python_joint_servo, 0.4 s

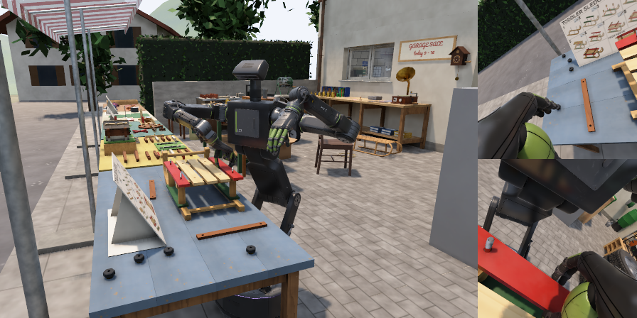R joints 97 19 -103 104 132 -65 -80, 300 21 150, 1 3 -100, -87 49 1, 46, tips 15 15 124, 24 76 125, 6 76 126, -10 42 56, -22 42 51. L joints 19 83 15 122 86 -89 26, 382 385 311, 0 -1 -100, -100 9 0, 96, tips 15 12 123, 21 -106 124, 4 -106 125, -13 -107 122, -28 -104 102. Torso joints 452. Base. Camera 1470 1064 592, -75 -61 -25, -63 78 0
right.servo_j([1.701, 0.340, -1.806, 1.819, 2.299, -1.140, -1.399])
right.gripper.move(0.046)
right.move_thumb(0.015, 0.015, 0.124)
right.move_index(0.024, 0.076, 0.125)
right.move_middle(0.006, 0.076, 0.126)
right.move_ring(-0.010, 0.042, 0.056)
right.move_little(-0.022, 0.042, 0.051)
left.servo_j([0.326, 1.455, 0.269, 2.123, 1.497, -1.559, 0.451])
left.gripper.move(0.096)
left.move_thumb(0.015, 0.012, 0.123)
left.move_index(0.021, -0.106, 0.124)
left.move_middle(0.004, -0.106, 0.125)
left.move_ring(-0.013, -0.107, 0.122)
left.move_little(-0.028, -0.104, 0.102)
torso.move(0.452)
base.move(0.000, 0.000, 0.000)

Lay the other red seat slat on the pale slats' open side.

right.servo_j([1.704, 0.341, -1.799, 1.817, 2.304, -1.147, -1.398])
right.gripper.move(0.055)
right.move_thumb(0.015, 0.010, 0.124)
right.move_index(0.024, 0.080, 0.125)
right.move_middle(0.006, 0.080, 0.126)
right.move_ring(-0.010, 0.040, 0.062)
right.move_little(-0.021, 0.040, 0.056)
left.servo_j([0.327, 1.458, 0.266, 2.122, 1.499, -1.555, 0.451])
